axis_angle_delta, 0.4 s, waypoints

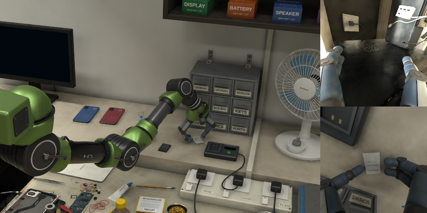R 735 -543 815, 2 -4 -100, -53 85 -5, 38, tips 0 -27 129, 12 27 131, -12 27 130. L 486 220 692, 84 0 -54, -54 0 -84, 126, tips 0 75 145, 12 -74 147, -12 -74 147. Camera -824 -802 1674, 88 23 -42, 27 -96 3

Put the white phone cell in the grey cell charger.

right position: 0.0 0.1 -0.9; rotation: 0.35 -0.88 0.32 0.1; gripper: 3.4; thumb: 0.0 0.1 0.1; index: 0.0 -0.2 -0.1; middle: 0.0 -0.2 0.0
